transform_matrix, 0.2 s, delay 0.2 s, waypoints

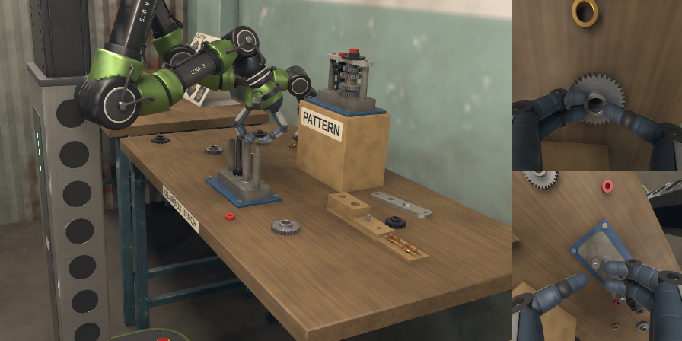R 296 -198 148, -6 6 -100, -84 54 8, 17, tips 0 -18 130, 12 17 131, -12 16 130. L 636 81 13, 0 -1 -100, 100 0 0, 17, tips 0 16 127, 12 -18 131, -12 -19 131. Base. Camera -309 -1370 529, 43 84 -32, 89 -45 3
right matrix: -0.539 -0.840 -0.060 0.296 -0.842 0.535 0.064 -0.198 -0.021 0.085 -0.996 0.148; gripper: 0.017; thumb: 0.000 -0.018 0.130; index: 0.012 0.017 0.131; middle: -0.012 0.016 0.130
left matrix: 0.000 1.000 0.003 0.636 1.000 0.000 -0.009 0.081 -0.009 0.003 -1.000 0.013; gripper: 0.017; thumb: 0.000 0.016 0.127; index: 0.012 -0.018 0.131; middle: -0.012 -0.019 0.131
base: 0.000 0.000 0.000

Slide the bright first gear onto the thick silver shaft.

right matrix: -0.539 -0.840 -0.062 0.301 -0.842 0.535 0.063 -0.202 -0.020 0.086 -0.996 0.148; gripper: 0.027; thumb: 0.000 -0.026 0.129; index: 0.012 0.025 0.130; middle: -0.012 0.026 0.130
left matrix: 0.000 1.000 0.002 0.636 1.000 0.000 0.000 0.081 0.000 0.002 -1.000 0.015; gripper: 0.002; thumb: 0.000 0.009 0.124; index: 0.012 -0.011 0.128; middle: -0.012 -0.012 0.128
